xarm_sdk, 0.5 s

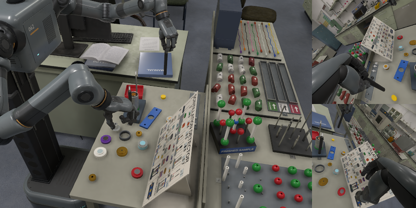R 545 -313 317, 0 -1 -100, 77 64 0, 44, tips 16 16 123, 26 77 124, 6 77 125, -13 41 66. L 619 205 321, 1 1 -100, -70 72 0, 6, tips 17 -34 123, 25 -59 124, 6 -54 124, -13 -42 57. Base. Camera 769 -923 958, -13 74 -66, 98 18 2
right.set_servo_cartesian([544.8, -313.2, 316.6, -179.7, 0.4, 129.8])
right.set_gripper_position(390)
right.move_thumb(16.2, 16.2, 123.5)
right.move_index(26.3, 76.7, 124.4)
right.move_middle(5.6, 76.8, 124.6)
right.move_ring(-13.1, 40.6, 66.4)
left.set_servo_cartesian([619.4, 205.4, 321.4, 179.9, 0.9, -135.8])
left.set_gripper_position(54)
left.move_thumb(16.9, -33.8, 123.3)
left.move_index(24.6, -58.8, 124.3)
left.move_middle(5.6, -53.9, 124.1)
left.move_ring(-13.5, -42.0, 57.1)
base.move(0.0, 0.0, 0.0)

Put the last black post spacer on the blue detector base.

right.set_servo_cartesian([544.6, -313.2, 316.8, -179.8, 0.5, 129.8])
right.set_gripper_position(392)
right.move_thumb(16.3, 16.2, 123.5)
right.move_index(26.6, 75.9, 124.4)
right.move_middle(5.6, 76.9, 124.6)
right.move_ring(-13.3, 40.7, 66.8)
left.set_servo_cartesian([538.8, 163.8, 371.0, 179.7, 0.4, -156.6])
left.set_gripper_position(0)
left.move_thumb(18.1, -43.0, 120.4)
left.move_index(23.6, -53.1, 122.5)
left.move_middle(5.6, -49.1, 121.9)
left.move_ring(-13.2, -41.2, 57.7)
